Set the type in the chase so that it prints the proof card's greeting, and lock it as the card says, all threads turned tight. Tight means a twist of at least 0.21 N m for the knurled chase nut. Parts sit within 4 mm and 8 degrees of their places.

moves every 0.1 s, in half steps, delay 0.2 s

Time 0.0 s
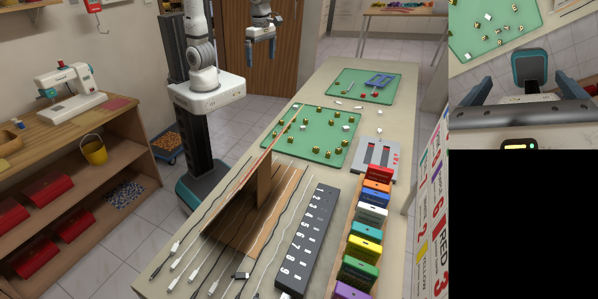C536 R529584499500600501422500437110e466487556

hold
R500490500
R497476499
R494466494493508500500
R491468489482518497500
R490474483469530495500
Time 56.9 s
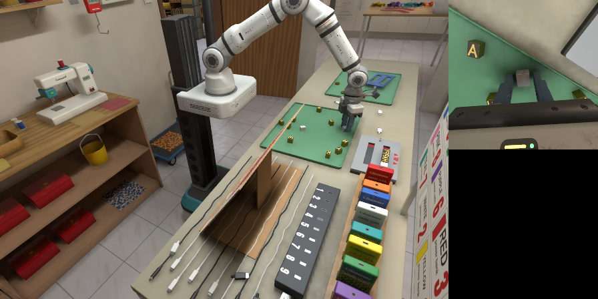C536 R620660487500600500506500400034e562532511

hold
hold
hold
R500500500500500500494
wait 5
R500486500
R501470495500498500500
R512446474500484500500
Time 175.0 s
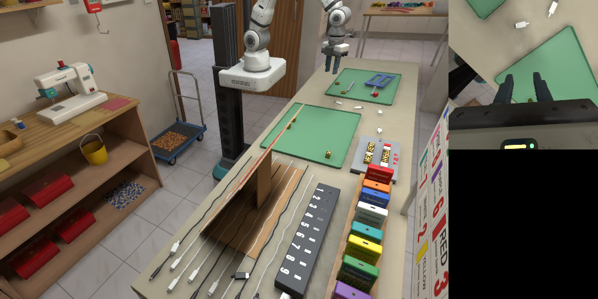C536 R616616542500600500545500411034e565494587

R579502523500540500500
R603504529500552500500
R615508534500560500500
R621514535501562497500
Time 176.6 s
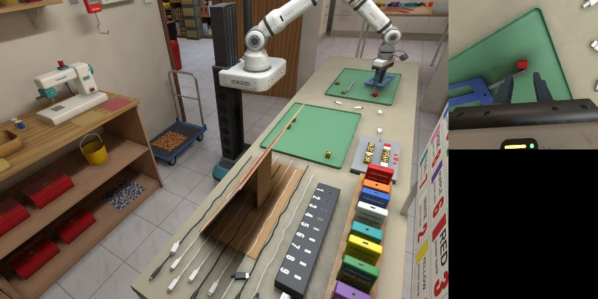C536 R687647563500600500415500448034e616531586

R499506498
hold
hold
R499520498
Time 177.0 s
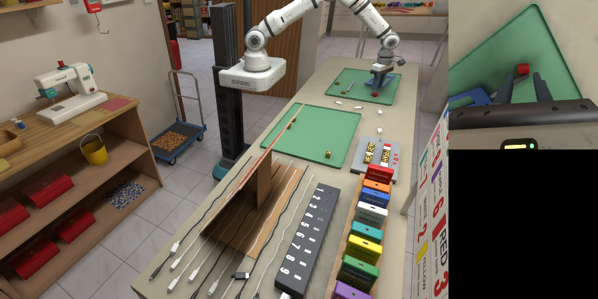C536 R688651563500600500411500454034e618534586

R499540498503502501500
R499544498
R501530497500500500500
R500516500
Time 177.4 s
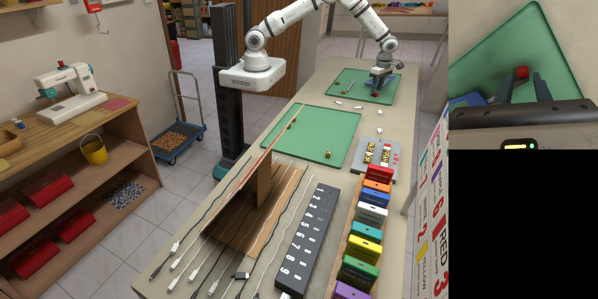C536 R687656563500600501411500455034e619537585

hold
hold
R498498501500500500479
hold
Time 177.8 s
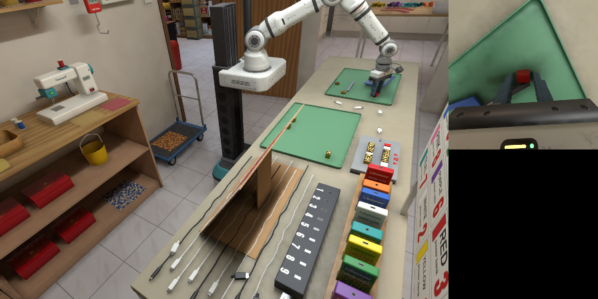C536 R688659563500600500411500454034e621540584

R500500500
hold
hold
hold
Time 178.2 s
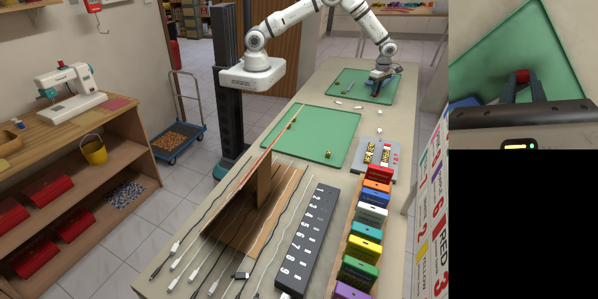C536 R687659563500600500411500454022e621539585

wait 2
R499486498
R496470493500502500500
R485446471500508500500
R470436446500516500500
R455452413500524500500
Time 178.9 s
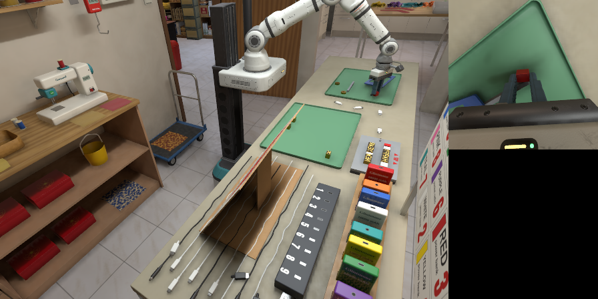C536 R687657563500600500411500455021e620538584

R442478390500530500500
R437494379500534500500
R436498377500534500500
R436498377500532500500
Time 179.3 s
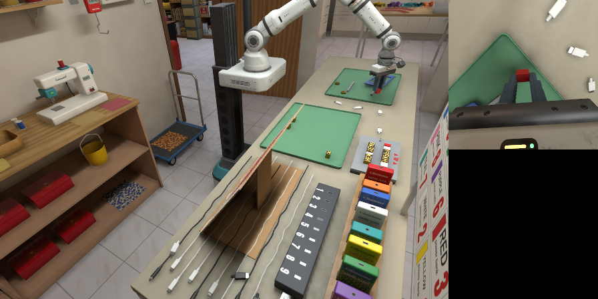C536 R679648547500600500405500469021e612531577

R437500379498532501500
R437500379498532501500
R437500379498534501500
R436498377500534500500
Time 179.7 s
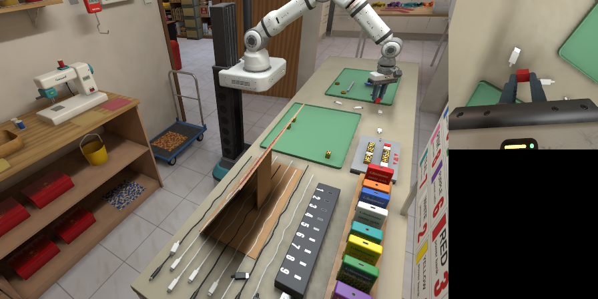C536 R667647521500600501400500492021e605532564

R436500377500532500500
R437500379500532500500
R437500379498532501500
R437498379498534501500
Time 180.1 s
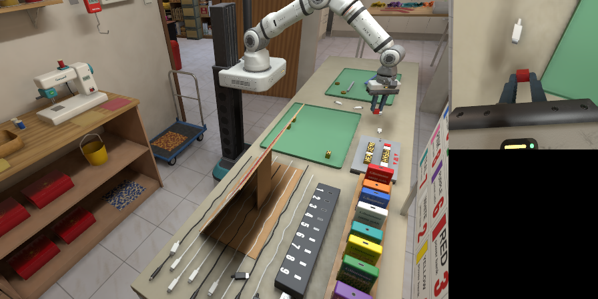C536 R654647496500600501401500516021e598537550

R436500380498532501500
R441502389499530498500
R449504402499526498500
R464506431498520501500
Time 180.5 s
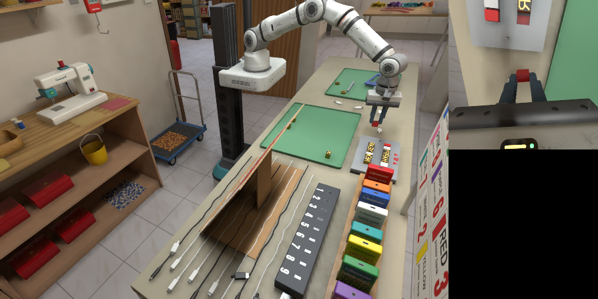C536 R641647471500600501408499539021e591547538

R477508458498512501500
R490504480
hold
hold
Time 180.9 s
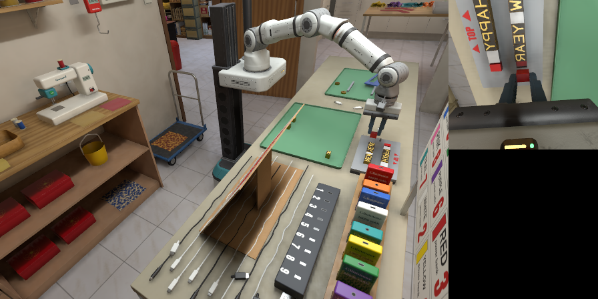C536 R634649456500600500414500552021e587559530

hold
R503510501
R503520498
R502524499
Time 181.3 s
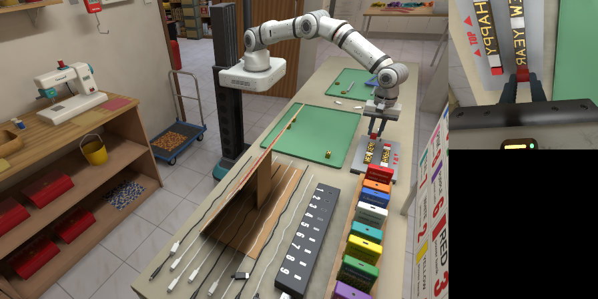C536 R633649455500600500415500552021e587559530

R499522498
R498514497
R497512495500502500500
R498512497
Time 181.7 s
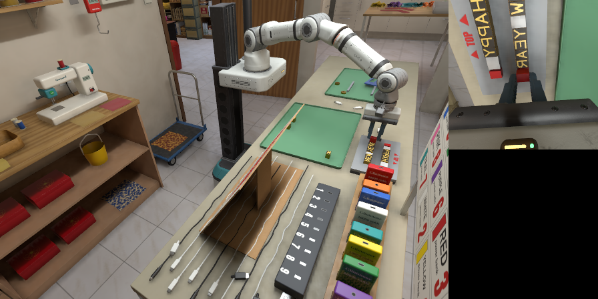C536 R634653455500600500415500552021e587563529

R498514501
R501514502
R501516502
hold
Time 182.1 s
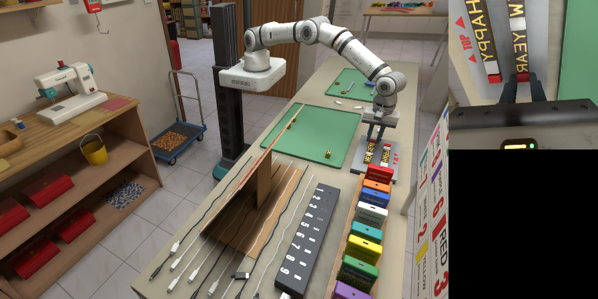C536 R633656454500600500415500553021e587565528

hold
R500514500
R500522500
R500528500
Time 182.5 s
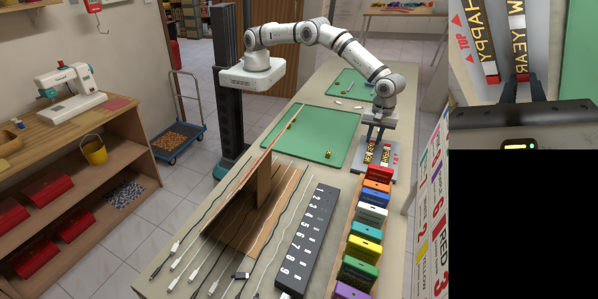C536 R633657454500600500415500553021e588566528

R500532500
R499532498
hold
hold
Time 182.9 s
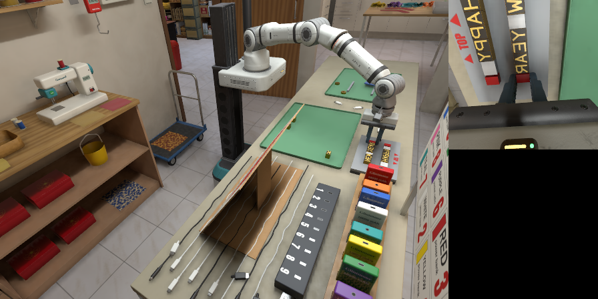C536 R633658454500600499415500553022e588567528

R500524500
R500512500
R500502500
R500494500
R500488500
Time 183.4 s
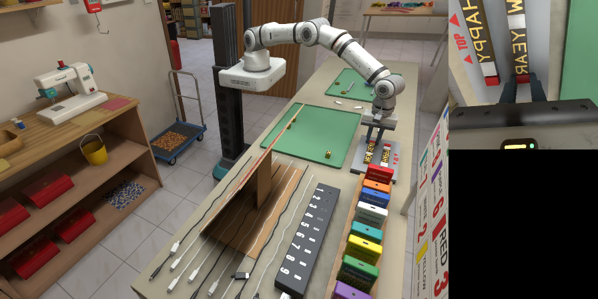C536 R633658454500600500415500553021e588567528

R500486500
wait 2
R500492500
R500498500500500500513
R500500500
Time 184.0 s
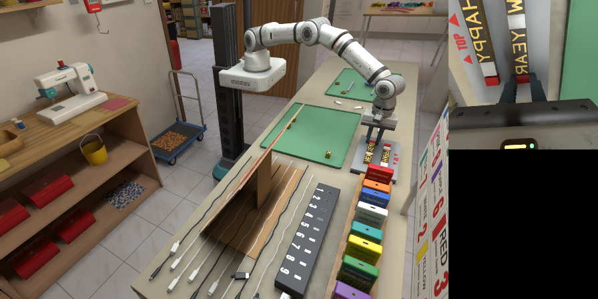C536 R633658454500600500415500553021e588566528

hold
hold
hold
hold
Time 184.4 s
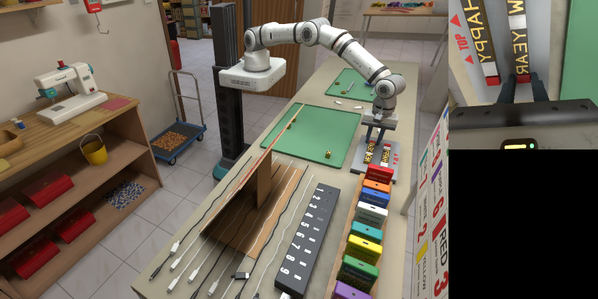C536 R634658454500600500415500553031e588566528

R498500501
R500488504
R506472510500500500540
R521460536500500500540
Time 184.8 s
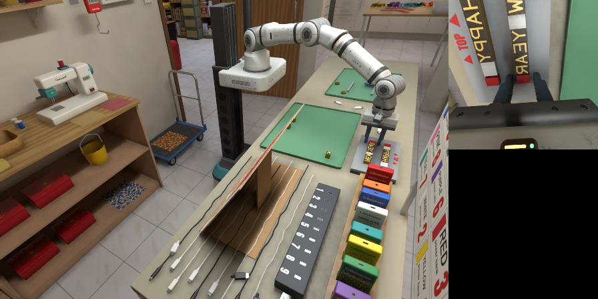C536 R633658454500600500415500553034e588566528

R537458566500502500540
R552470595498504501540
R561486610498504501540
R565496617500504500540
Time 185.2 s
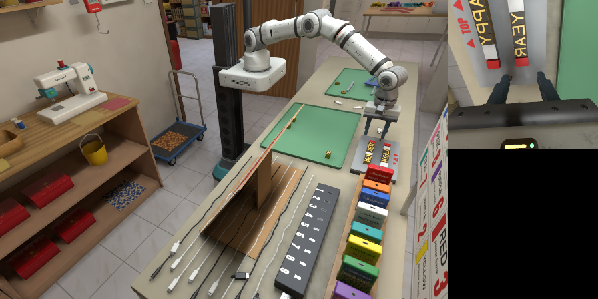C536 R637652461500600500415500553053e589557532

R566500619500504500539
R563500618500506500500
R566500619500506500500
R566498619500506500500
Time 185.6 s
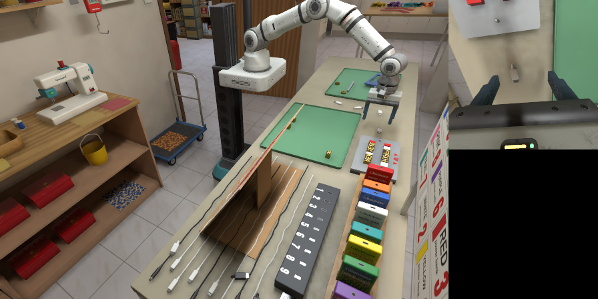C536 R650650485500600499417500556089e597543545

R566498619
R565498617500504500500
R565500617501506502500
R566500619
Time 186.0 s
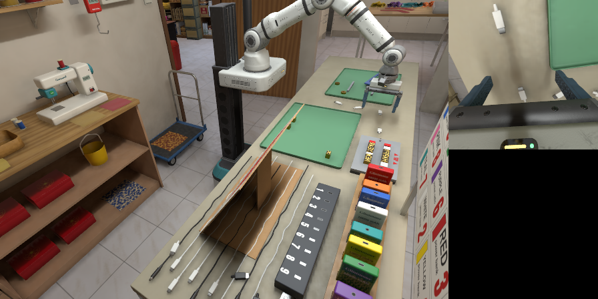C536 R663650509499600498419500559110e604537557

R564500620500504500500
R563500618500504500500
R565498617500506500500
R566500619500506500500
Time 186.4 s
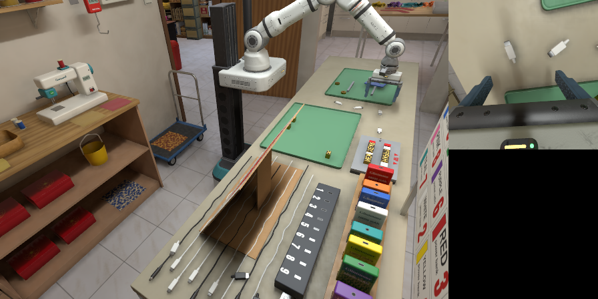C536 R676650534498600498421500562110e612535570

R566500619500504500500
R564500620500504500500
R563500618500504500500
R565500617500506500500
